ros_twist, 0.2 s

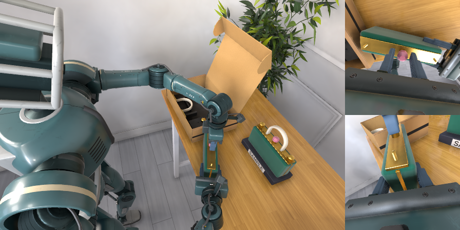R 493 -67 53, 31 90 -30, 95 -33 0, 52. L 516 -4 125, 1 -1 -100, -32 -95 0, 34. Base. Camera 285 -415 777, 12 67 -73, 98 -21 -2

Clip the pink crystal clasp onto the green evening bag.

right_twist: {linear: {x: 0.000, y: 0.000, z: 0.000}, angular: {x: 0.00, y: 0.00, z: 0.00}}
right_gripper: {position: 0.042}
left_twist: {linear: {x: 0.001, y: 0.005, z: 0.036}, angular: {x: 0.00, y: 0.00, z: 0.00}}
left_gripper: {position: 0.074}
cmd_vel: {linear: {x: 0.000, y: 0.000}, angular: {z: 0.00}}
